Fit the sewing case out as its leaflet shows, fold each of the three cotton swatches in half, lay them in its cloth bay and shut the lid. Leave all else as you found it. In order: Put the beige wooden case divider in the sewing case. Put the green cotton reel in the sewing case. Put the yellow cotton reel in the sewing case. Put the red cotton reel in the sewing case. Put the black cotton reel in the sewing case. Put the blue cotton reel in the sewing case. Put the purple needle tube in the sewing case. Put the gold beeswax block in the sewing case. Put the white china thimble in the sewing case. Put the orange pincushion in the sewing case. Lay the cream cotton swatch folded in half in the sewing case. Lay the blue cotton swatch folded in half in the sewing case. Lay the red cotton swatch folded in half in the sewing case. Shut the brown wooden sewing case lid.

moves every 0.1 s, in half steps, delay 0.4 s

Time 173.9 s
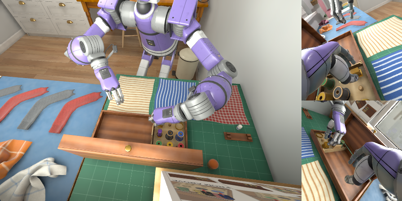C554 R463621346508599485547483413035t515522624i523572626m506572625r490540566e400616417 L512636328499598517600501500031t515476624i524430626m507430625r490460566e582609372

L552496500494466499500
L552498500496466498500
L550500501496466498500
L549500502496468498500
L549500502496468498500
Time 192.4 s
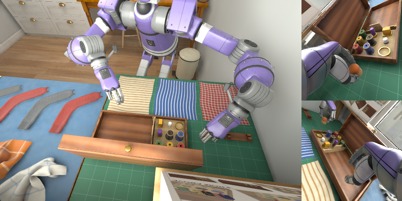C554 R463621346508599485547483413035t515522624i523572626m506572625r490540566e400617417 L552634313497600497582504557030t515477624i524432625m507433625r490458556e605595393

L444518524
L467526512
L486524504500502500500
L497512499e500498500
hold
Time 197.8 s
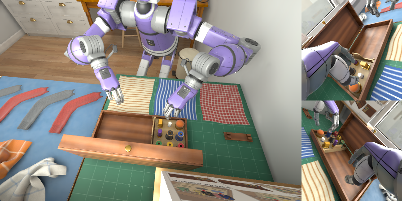C554 R463621346508599485547483413035t515522624i523572626m506572625r490540566e400616417 L521627333494600493570509571040t515481624i524426625m507425625r490460566e603597391

hold
R499500498 L498500497 B499499501
R495500496 L494500494500502500500 B498498503
R492500495500502500500 L492500491 B497497505
R488500493500504500500 L489500486500504500500 B495496508
R486500490500504500500 L485502481500504500500 B494495510
R485500488500506500500 L481500479500504500500 B492494512
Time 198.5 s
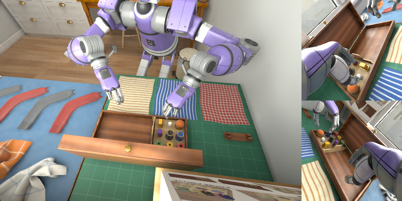C554 R463621346508599485547483414035t515522624i523572626m506572625r490540566e400616417 L520627333494600494569509571040t515481624i524426625m507425625r490460566e603598391

R482500488500506500500 L478500476500506500500 B491493513
R479500485500506500500 L475498473500506500500 B490492515
R476500485500506500500 L474500471499506498500 B490492517
R475500483500508500500 L472500468499508498500 B489491518
R475500480500508500500 L470500465500508500500 B488490519
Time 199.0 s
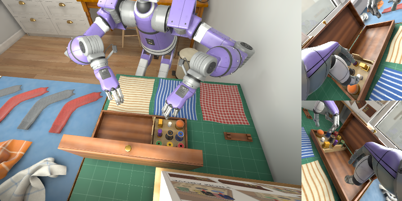C554 R463621346508599485547483413035t515522624i523572626m506572625r490540566e401616418 L520627333494600494570509571040t515481624i524426625m507425625r490460566e599604393

R474498481498508501500 L468500466500508500500 B488489519
R471500481498508501500 L467500464498508501500 B487489520
R471500481500508500500 L467500464498508501500 B487490520
R473500480500508500500 L469500463500508500500 B487490521
R473500480500508500500 L470498465499508498500 B487489520
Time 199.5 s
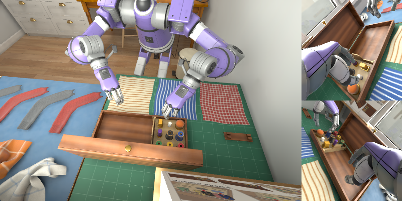C554 R463621346508599486547484413035t515522624i523572626m506572625r490540566e401615419 L520627332494600494570508571040t515481624i524426625m507425625r490460566e592610397

R473500480500508500500 L468500466499508498500 B488489520
R474500481500508500500 L469502467500506500500 B488490519
R476500482500508500500 L471500466498506501500 B489491519
R477500484500508500500 L475500469498506501500e472490475 B489491517
R479500485498506501500 L475500473500506500500e474492479 B490492516
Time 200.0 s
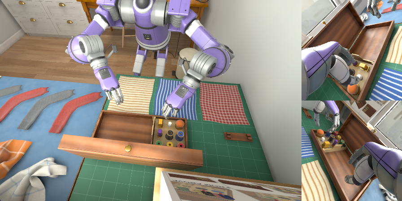C554 R462621346508599486547484413035t515522624i523572626m506572625r490540566e401614420 L519627333494600494570508571040t515481624i524426625m507425625r490460566e584611403

R481500486498506501500 L479500475500506500500 B491493514
R485500488500506500500 L481500479500506500500 B492494512
R486500490 L485500481 B494494510
R487500492500504500500 L486500485498502501500 B495495508
R491500494 L491500489 B496497506
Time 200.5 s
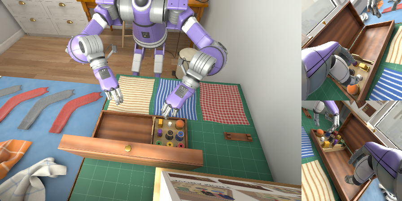C554 R462621346507599485547484413035t515522624i523572626m506572625r490540566e402613421 L519627333494600494570508571040t515481624i524426625m507425625r490460566e578610408

R498500497 L496500493500502500500 B497499504
R499500498
hold
hold
hold
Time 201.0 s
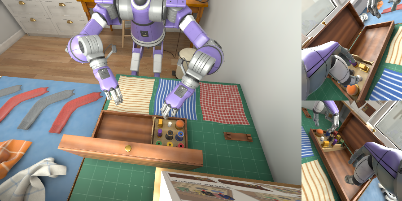C554 R462621346507599485547484413035t515522624i523572626m506572625r490540566e402613421 L519627333494600494570509571040t515481624i524426625m507425625r490460566e575610410

hold
R494504513501506502500t500497500i500502499m500502500 L488500515500494500500
R487510525503512501500 L474502533500486500500
R481518541504520500500i500502500m500502500 L461506554500478500500
R478524550506524501500 L453508564502474499500
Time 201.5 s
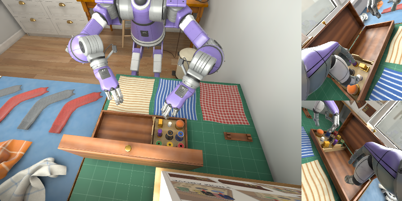C554 R463621346507599485547484413035t515522624i523572626m506572625r490540566e402613421 L519627333494600494570509571040t515481624i524426625m507425625r490460566e575610410

R478530557507524503500 L449512569502474499500
R479532559508524502500 L450516570502474499500
R482534561508524502500 L451520572502476499500
R484536560508524502500 L453520571503478501500
R486538559508522502500 L457524570504478500500
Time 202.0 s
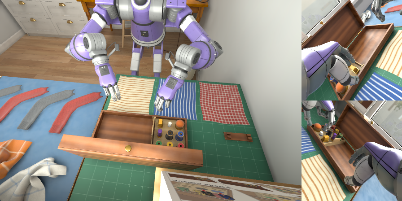C554 R458626357504599488532487406040t515519624i524575626m506574625r490540566e396617427 L510629346496600493555508583040t515481624i524426625m507425625r490460566e577614413

R489538560510520501500 L459530569506480498500
R490542559510518501500 L461538568508482497500
R493546555508516502500 L465542563508484497500
R497550543506512501500e490518525 L474550552505488497500e481526503
R500552529 L480554539
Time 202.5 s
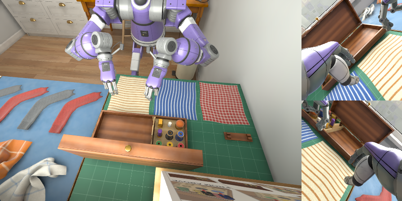C554 R453636373501600494511494401040t515519624i524575626m506574625r490540566e392623434 L498635365497600495537506593040t515481624i524426625m507425625r490460566e573620414

R501544516 L491550523502498499500
R501532509501500502500 L495538510
R499518503 L500522504
hold
hold
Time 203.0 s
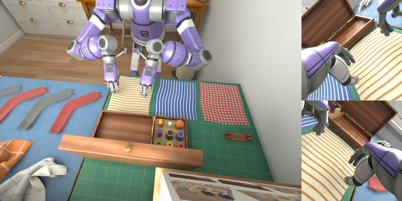C554 R452648383501600498503498400040t515519624i524575626m506574625r490540566e389629441 L492647377499600498528502596040t515481624i524426625m507425625r490460566e568627415

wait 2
R502504499 L499504498
R502508499 L499508498
R500512500 L499512498
R499512498 L501514497
R499512498 L502512499
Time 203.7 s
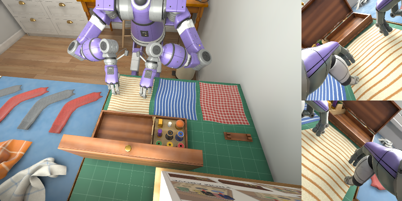C554 R452650383500600498503498400040t515519624i524575626m506574625r490540566e389630442 L492650377500600498528502596040t515481624i524426625m507425625r490460566e569628417

R500508500 L500508500
R500504500
hold
hold
R500502500t500505500i500494500m500495500 Lt501496501i499506500m500505500
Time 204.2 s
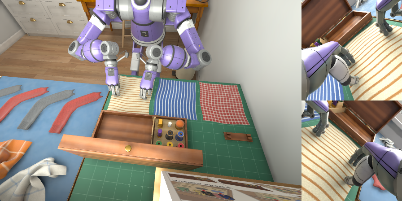C554 R452653383500600498503498400040t515519624i524575626m506574625r490540566e389631443 L492653377500600498528502596040t515481624i524426625m507425625r490460566e569630418

R500504500 L500504500
Ri500494500m500495500 Lt501495500i500506500m500505500
Ri500494500m500495500 Lt501494500i500506500m500505500
Rt500505500i500494500m500495500 Lt501493500i500505500m500505500
Ri500494500m500495500 Li500506500m500505500
Ri500494500m500495500 Lt501492499i500506500m500506500
Rt500502500i500494500m500495500 Lt501490499i500506500m500505500
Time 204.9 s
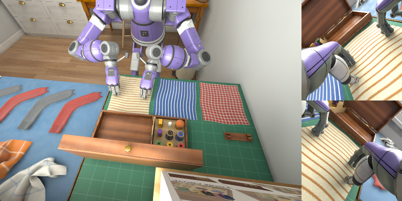C554 R452653383500600498503498400033t515521624i524568626m506569625r490540566e389631443 L492653377500600499528502596033t514480625i524432626m507431625r490460566e569630417

Ri500494500m500495500 Li500506500m500506500
Ri500494500m500495500 Li500506500m500506500
Ri500494500m500495500 Lt501489499i500506500m500506500
Ri500493500m500495500 Li500506500m500506500
Ri500493499m500495500 Lt501489499i500507499m500506500
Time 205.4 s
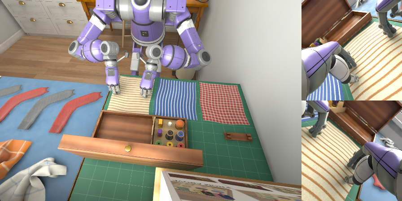C554 R452653383500600498503499400024t515521625i524559626m506561625r490540566e389631443 L492653378500600499529501596022t514478625i524442626m507439626r490460566e569629417

Ri500494499m500495500 Lt501489499m500506500
Rm500495500 Lt501489499i500504499m500506500
Rm500495500 Lt501488498
Rt500506499i500501500m500499499 Lt501487498
Rt501515497i499497499m500497497r500500499 Lt500489499
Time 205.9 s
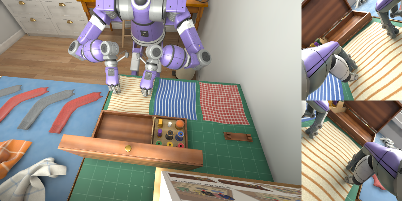C554 R452653383500600498503498400015t515521625i524549625m506553625r490540566e389631443 L492653378500600499529501596009t514473626i524451625m507448626r490460566e569629417

Rt502523495i497494498m499494496r500500497 Lt500490499
Rt502526493i497491496m499492495 Lt500490499
Rt500498502i501502501m501502503r500500501 Lt500488498
Rt500499502m501502503r500500503
Rt500500502 Lt501490497i499502499m499503498r500500499
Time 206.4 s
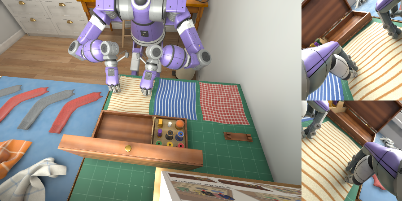C554 R452653383500600498503498400004t515528624i523546624m506548624r490540565e389631443 L491653377499600499529501596000t515465626i524453625m507453626r490460566e569630417

Rt500502501 Lt501487496i498504499m499505498r500499498
Rt500503501 Lt502479492i497507497m498508495r500500497
Rt500504500 Lt503473489i496510496m498511494r500500497
Rt500505500 Lr500500497
Rt500506500 Lr500500497
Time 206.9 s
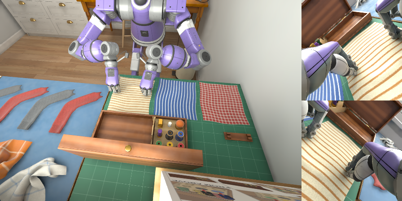C554 R452653383500600498503498400000t515537624i524547625m506546625r490540566e389631444 L491653377499600499529501596000t515462626i524454624m507453626r490460565e569630417

Rt500507500 Lr500500497
Rt500508499m500499500 Lm497509494r500500497
Rt500508498i499497499m500498499 Lr500499497
Rt501515494i498493497m499493496r500500498
Rt502523490i496490496m498489494r500500497 Lr500499498
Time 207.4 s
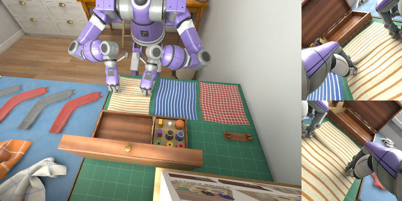C554 R452653383500600498503498400000t515538626i524548625m506548626r490540566e389631443 L492653377500600498528502596000t515460625i522454624m507454625r490460561e569630418

Rt502526489i496490496m498489494r500500497 Lr500499498
Rr500500497 Lr500499499
Rr500500497 Lr500499499
Ri496491496r500500497
Rr500500497
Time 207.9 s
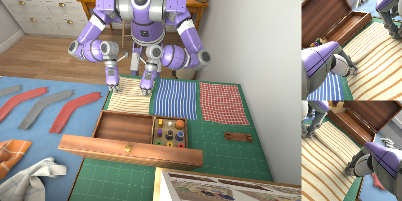C554 R452653383500600498503498400000t515541625i524547625m508546625r490540564e389631443 L492653377500600498528502596000t515460625i522454624m507454625r490458557e569630418

Rr500501497
Rr500501497
hold
Rr500501498
hold
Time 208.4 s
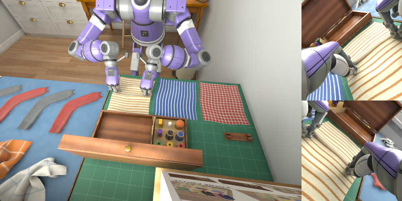C554 R452653383500600498503498400000t515541625i524546624m508546625r490540559e389631443 L492653377500600498528502596000t515460625i522454624m507454625r490457556e569630418

Rr500501499
Rr500501499
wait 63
R501500497 L501502497
R501494497502500499500 L501496497
R499488498 L499488498502500499500
R500482500503500501500 L498482501
R500484500 L500484500
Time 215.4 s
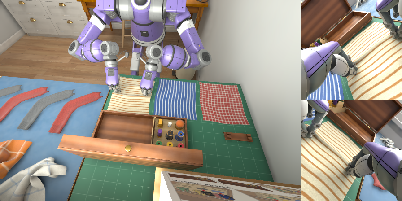C554 R452653383500600498503498400000t515541625i524546624m507546625r490543555e389631443 L492653377500600498528502596000t515460625i522454624m507454625r490457556e569630417

R500490500 L501490497
R500496500t500502499i500504501m499504500r500499504 L499496498t500497499i501496501m499496500r500500501
Rt500501499i501505501m498505500r500498507 Lt501498499i502495501m499495500r500501505
Ri501505501r500498508 Lt501499499r500502507
Rt501503499i501503501 L501500502t501496498i500499500m499499500r500502507
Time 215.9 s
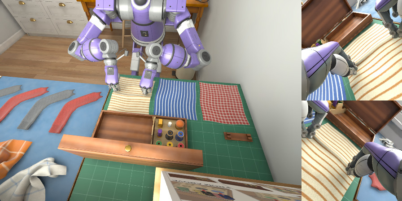C554 R453650383500600500503500400000t515541625i524546624m507546625r490543555e390629441 L492650377500600499528501596000t515460625i523454624m507454625r490457556e568628416

Rt501504498 Lt500495498i499501500m499501500r500501503
Rt501498500i501506501m500505501r500500501 L500500500t500501500i500496501m500495501r500500502
Rt501485501i502519502m501517502r500500502 Lt500515501i502484502m500486501r500500502
R499500498t501475500i503527501m501521500 Lt501523501i501479501m501473502r500500503
Rt500477499i500523499m501522499 Lt500523500i500481500m500479500
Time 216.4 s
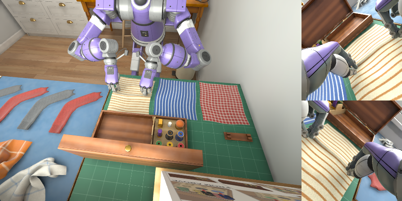C554 R453649383500600500503500400000t515540625i524549625m505551625r490541564e390629441 L492650377500600499529501596000t516458624i524449625m506449625r490459563e568628416

Rt500486499i499516499 Lt499513499i498487498
Ri498507499m500507500
Rt500499500i499502499m500502500 Lm500499499
Lt500501500i500499500
hold
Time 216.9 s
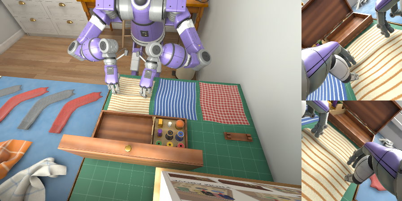C554 R452649383500600500503500400042t515518624i525574626m506574625r490541566e390629441 L491650377500600499528501596039t516480625i525428627m506425626r490460566e568628416

hold
L501500497
hold
R499500498 L500500496
hold
R501500497
L501500497
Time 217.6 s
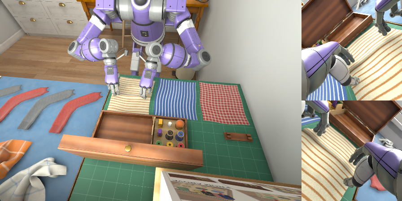C554 R452649383500600500503500400048t515515624i524578625m506578625r490541566e390629441 L492650377500600499529501596045t515483624i524423625m506423625r490460566e568628416

R501500497 L500500496
L500500496
R499500498
L499500498
L499500498
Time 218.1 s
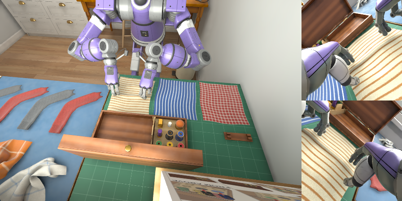C554 R452649382500600500503500400048t515515624i524578625m506578625r490541566e390629441 L492650376500600499528501596045t515483624i524423625m506423625r490460566e568628416

L499500498
hold
hold
R500504500 L500504500
R501508497 L500506500
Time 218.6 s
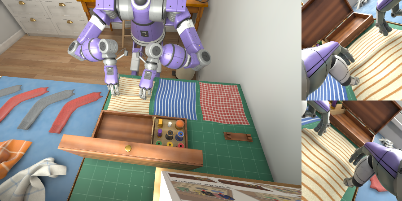C554 R452649382500600500503500400048t515515624i524578625m506578625r490541566e390629441 L491650375500600499528501596045t515483624i524423625m506423625r490460566e568628415

R501510497 L502510499
R500512500 L502512499
R500514500 L500514500
R500512500 L500512500
R500508500 L500510500
R500506500 L500508500
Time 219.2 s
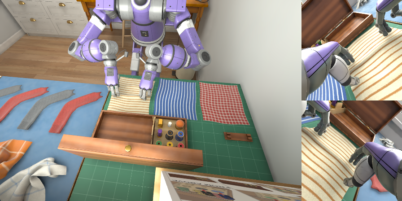C554 R452651382500600500503500400048t515515624i524578625m506578625r490541566e390630442 L491651375500600499529501596045t515483624i524423625m506423625r490460566e568629416

hold
L500504500503500501500
hold
hold
Rt500503500i500498500m500497500 L500504500t500497500i500503500m500502500
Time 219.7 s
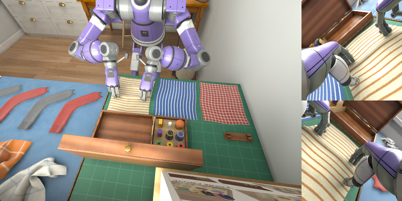C554 R452653382500600500503500400048t515515624i524578625m506578625r490541566e390631443 L491653375500600499528501596045t515483624i524423625m506423625r490460566e568630417

Rt500509500i500492500m500492500 Lt500492500i500508500m500508500
Rt500506500i500494500m500494500 Lt500498500i500503500m500502500
Rt500506500i499499500m500498500r500500499 Lt500495499i500503499m500502499r500500499
Rt500510499i499497500m500497499r500500497 Lt501491498i500507499m500503499r500500497
Rt500512498m500496499 Lt501490498
Ri500496499r500500497 Lr500500497
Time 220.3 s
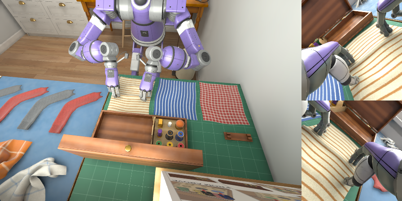C554 R452653382500600500503500400039t515519624i524572625m506573625r490541566e390631442 L491653375499600500528501596037t515479624i524425626m506428625r490460566e568629417

Rt501508498i500495499m500496499r500500497 Lt500496500i499506499m500502500r500500497
Ri500495499m500496499 Lt500497500i499506499m500502500r500500497
Rt499495502i500500501m500500501r500500504 Lt499505502i500501500m500500501r500500504
R500502500t499493502m500502501 Lt499503502i500503501m500502501
Rt500499501i500499500m500500501r500500504 Lm500502501
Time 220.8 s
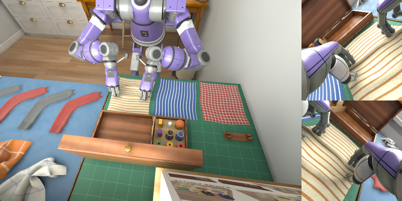C554 R452653382500600500503500400024t516530622i523570625m506569624r490541562e390631443 L491653375499600500528500596024t516469622i524429625m506431624r490459562e568630417

R500500500t501507498i500496499m500496499r500500498 L500500500500500500500i500504500
Rt501508498 Lt500496499i500503499m500502499
Rm500496499r500500497 L500502500t501491498i500505499m500504499r500500497
Rt500504500i500498500r500500497 Lt501489498i499504499m500505499
Lt501492498r500500497
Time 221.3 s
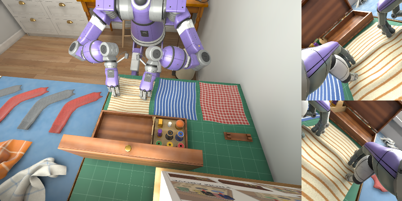C554 R452653382500600500503500400023t515529623i524568625m506567625r490541565e390631443 L491653375499600500528501596024t515472624i524432626m506434625r490459566e568630417

Rt499492502i500503501m500503501r500500504 Lt499507501i500499500m500497501r500500502
Rt499491502i500502501m500503502 Li501498501
Rt499497502i500499501m500499502 Lt499503502i501501501m500502501
R499502498t500503501i500496501m500496501 L499502498i500503501
R500504496i500495500m500495500 L500504496502500499500i500505500
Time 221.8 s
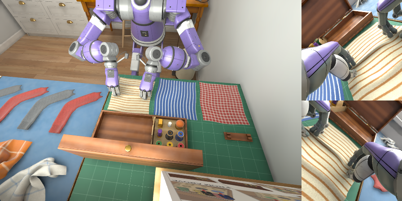C554 R452653382500600500503500400014t516535623i523565625m506564624r490540561e390631443 L491653375499600500528500596010t516463622i523436625m506438624r490459563e568630417

R500506496t500506500i500494500m500494500 L500506496t500495500i500506500m500505500
R498506494t500507499i500493499m500494499 L500506496t500494500i500506500m500505500
Rt500502499i500494500m500494500 L500506496t500494500i500506500m500505500
R498506494i500494500m500494500 Lt500494500i500508499m500505500
R498506494i500494500m500495500 L499506498t500495500i500508499m500505500
